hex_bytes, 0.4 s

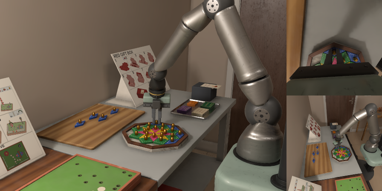R 63 491 1293, 1 99 14, 100 0 -10, 12. Camera 526, 0 28 96, 100 -1 0

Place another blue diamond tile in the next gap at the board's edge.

7FE803804800800800C3E
